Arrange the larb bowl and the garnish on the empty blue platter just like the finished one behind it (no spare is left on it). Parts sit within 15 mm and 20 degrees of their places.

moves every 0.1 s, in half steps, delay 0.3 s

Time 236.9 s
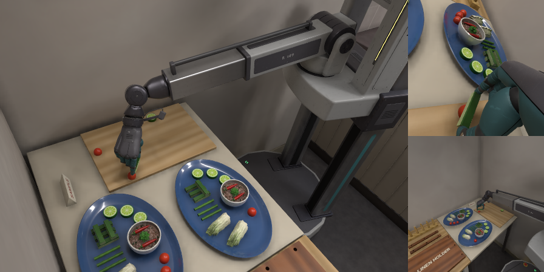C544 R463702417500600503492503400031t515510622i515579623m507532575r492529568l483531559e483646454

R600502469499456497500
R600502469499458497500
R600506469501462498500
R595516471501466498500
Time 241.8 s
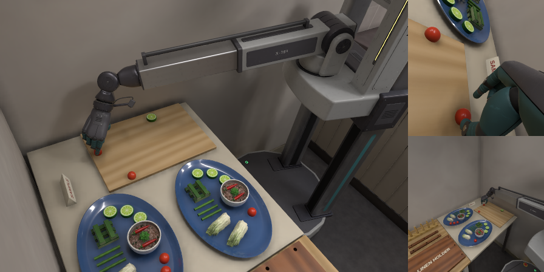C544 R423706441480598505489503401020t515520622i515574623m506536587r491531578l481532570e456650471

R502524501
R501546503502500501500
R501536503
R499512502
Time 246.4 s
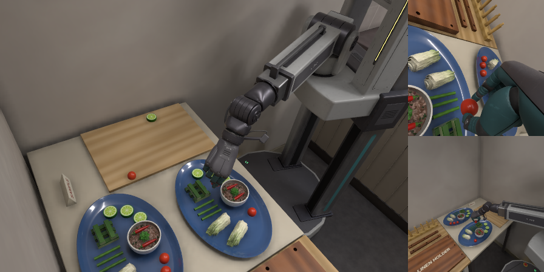C544 R530687392481598510468503405005t516529622i516566623m506533576r492529569l483531561e563632433

R586534461498504499500
R563564470499504497500
R538588483t499504499
R516590494
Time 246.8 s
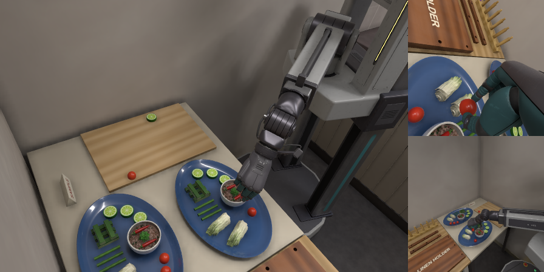C544 R552689382481598511465503406004t516529622i516565622m506533575r492529569l483531561e581635425

R503578499
R497544501500500500500
R497512501
R499500502
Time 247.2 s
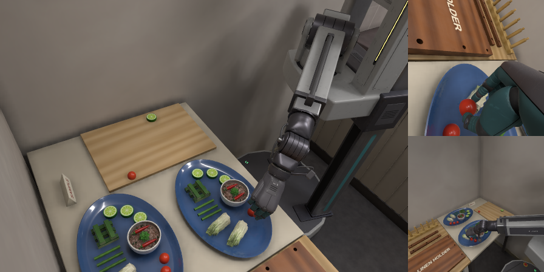C544 R559707378482598511463504407004t515530622i516565622m506533575r492529569l483531561e585650422

hold
hold
hold
R496498500
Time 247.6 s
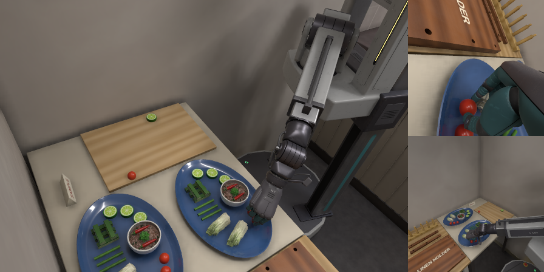C544 R559711378482598511463504407004t515530622i516565622m506533575r492529569l483531561e585652422

hold
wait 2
R497508501t500502500i500498500r500500499
R496516500t500501500i500501500r500500501l499500500
R496514500t500499500r499500500l499500500
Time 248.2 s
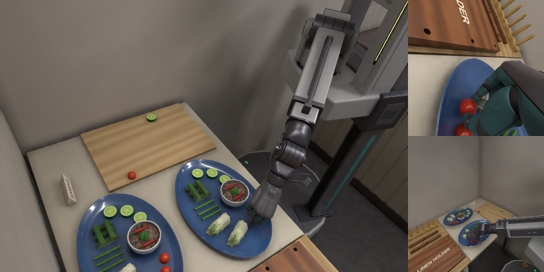C544 R559711378482598511463504407004t515530622i516565622m506533575r492529569l483531561e584652422

R497508501r500500499l501500500
Rt500498500i500501500r500500499l501500500
hold
R497496501t500496500i500504500
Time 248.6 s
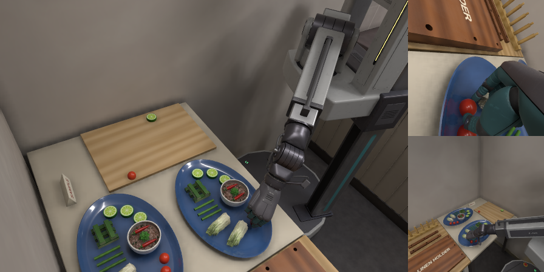C544 R559713378482598511463504407006t515529622i516566623m506533575r491529569l482531561e584654421

R497490501t500495500i500505500m500501503r500501503l500500503
R499468502r500500504l500500506
R499448502m500501503r500500505l499501505
R497460501t500499500i499502500m500501503r500500504l499502504
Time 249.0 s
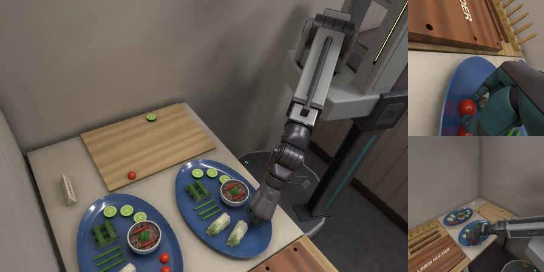C544 R559713378482598511463504407012t515525622i516570623m506533576r492529570l483531561e584653422

Rm500501503r500501503l500501502
Rm500501503r499502503l500500504
Rm500501503
R495496502t500498500i500502500m500501503l500500502
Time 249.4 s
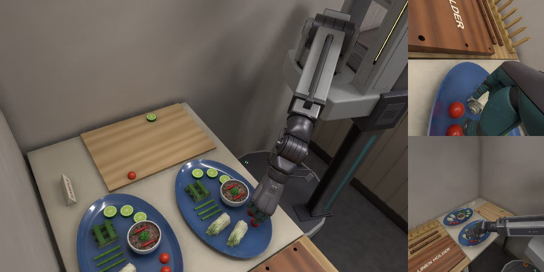C544 R559705378482598511463504407016t515523622i515573623m507534580r492530576l482532567e584647422

R479478508498502499500m500501503l501501502
R455460518499504497500m500501503
R425466529500504496500
R402484536498506495500m500500502l500500501
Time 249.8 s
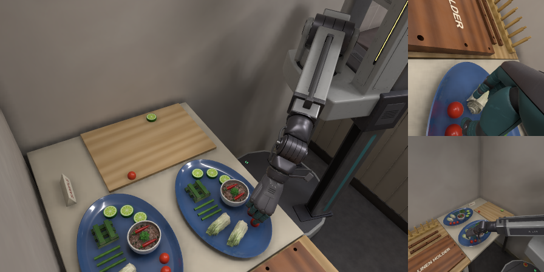C544 R557704378482598511463503407019t515521622i515574623m507536584r491531578l482532570e583646423

R394494539498508495500
R393498541497508497500
R393500541497508497500
R394500539498508495500
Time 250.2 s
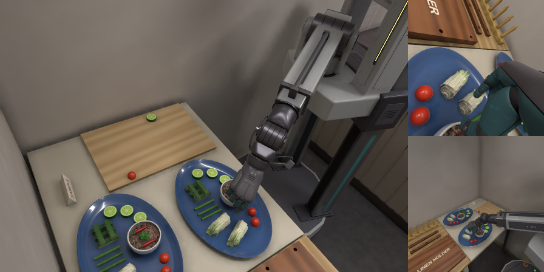C544 R541699384486598510460504409020t515521622i515575623m507536586r491532578l482532570e572642426

R392500539498508495500
R391500540498508495500
R393500541498510495500
R393498541495510496500
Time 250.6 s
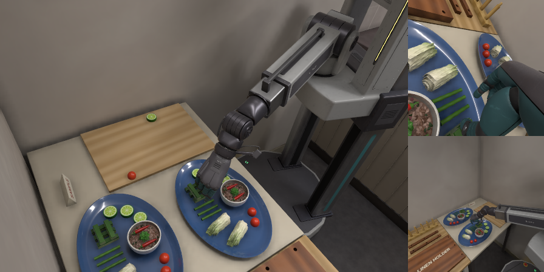C544 R516699394491599509454504411020t515521622i515575623m507536587r491532578l481532570e547642434

R394498539495508496500
R394500539498508495500
R393500541498508495500
R395500542497508497500
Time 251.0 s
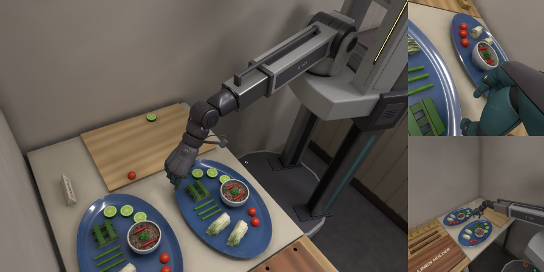C544 R496699402495600507449503414020t515521622i515575623m507536587r491532578l481532570e531642438

R395504542497508497500
R398510539497508497500
R412526532497506497500
R434538526498504499500
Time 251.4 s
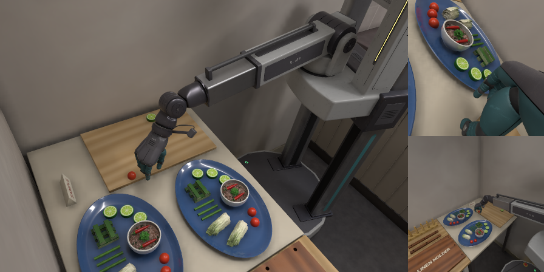C544 R471700411500600504444504417020t515521622i515575623m507536587r491532578l481532570e505643446

R465528515
R489510506500502500500
hold
hold
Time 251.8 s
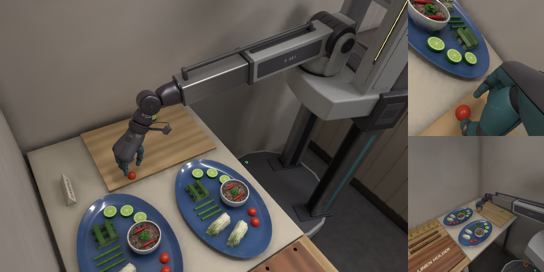C544 R457705417502600503441504419020t515521622i515575623m507536587r491532578l481532570e492648449

hold
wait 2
R500500500
hold
hold
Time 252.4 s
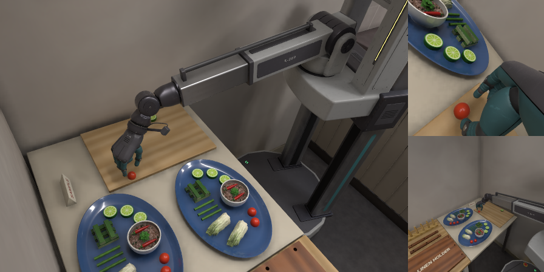C544 R457706417502600503441504419020t515521622i515575623m507536587r491532578l481532570e491649450

hold
R499514502
R499530502
R499534502
R501528503
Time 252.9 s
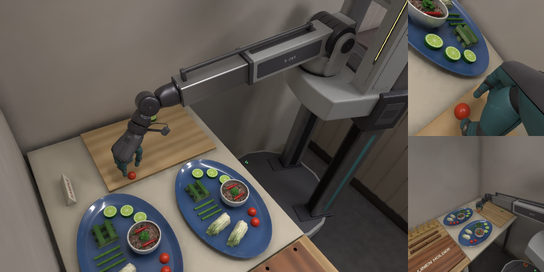C544 R457706416502600503441504419020t515521622i515575623m507536587r491532578l481532570e491649450

R499514502
R499504502
hold
hold
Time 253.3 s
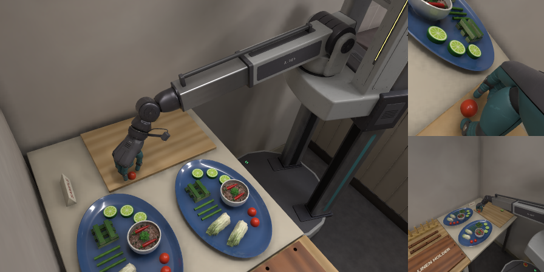C544 R457713417502600503441504419020t515521622i515575623m507536587r491532578l481532570e491655450

Rt500502500
Rt500505500i500497500
Rt500509500i500493500
Rt500510500i500491500
Rt500504500i500491500
Rt500499500i500499500
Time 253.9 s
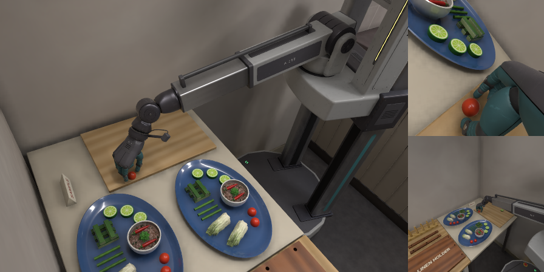C544 R457713417502600503441504419017t515523622i515574623m507536587r491532578l481532570e491655450

Rt501504498i501498499m500500499r500499498l501500499
Rt501507498i501498500m500498496r501499496l502499496
Rt501508498i501495499
Rt500506499m500498496r500499496l501499496
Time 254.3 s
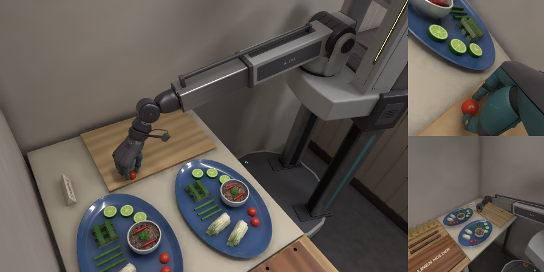C544 R457713417502600503441504419009t515528622i515567623m507536587r491532578l481532570e491655450

Ri500494499m500498496r500499496l501499497
Rm500499496r500499496l501500497
R497494501m500499496r500499496
R497468501r500499496l501500498
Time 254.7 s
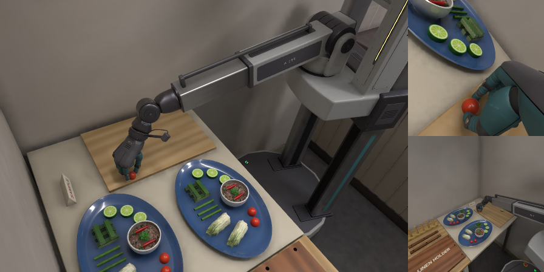C544 R457713417502600503441504419005t515530622i516568623m507534582r492530574l483531565e491655450

R499436502m500500497r500500496
R501412503
R504402500
R526416490
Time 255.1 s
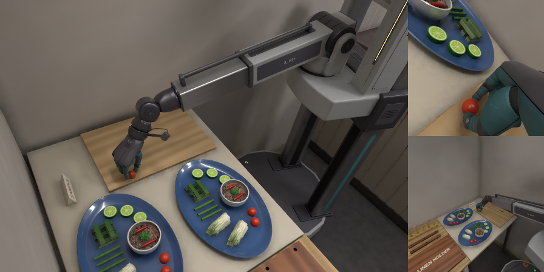C544 R457708417502600503441504419005t515530622i515568623m507533578r492529570l483531562e491649450

R554440475
R578470466
R590490458
R595500456
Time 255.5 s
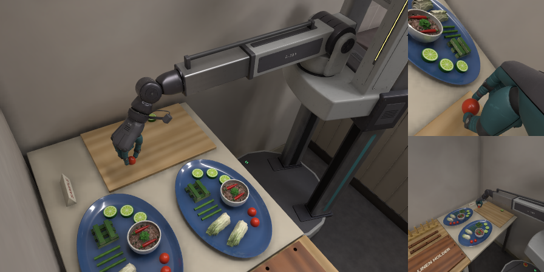C544 R461689415502600503441504419005t515530622i515568623m507533576r492529569l483530561e498634448

R595500456
R594500458
R595500456
R595500456
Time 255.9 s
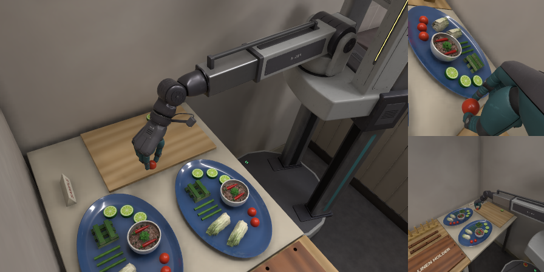C544 R478687407502600503441504420005t515530622i515568623m507533576r492529569l483530561e512633443

R594500458
R594500458
R595498456
R595498456
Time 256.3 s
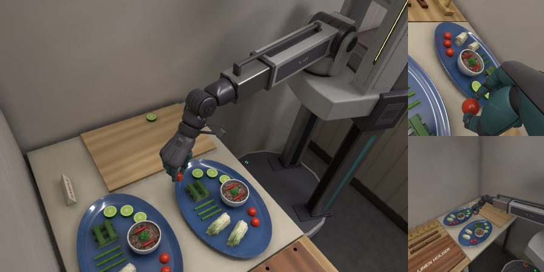C544 R501687395502600503441504420005t515530622i515568623m507533576r492529569l483530561e535632434

R592500457
R592500457
R595500456
R595500456
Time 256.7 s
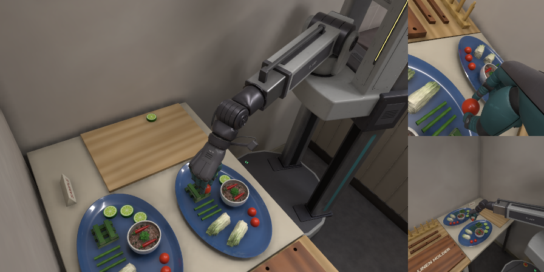C544 R523687386502600503441504420005t515530622i515568623m507533576r492529569l483530561e554632427

R592504457
R587518459
R576538465
R551568476
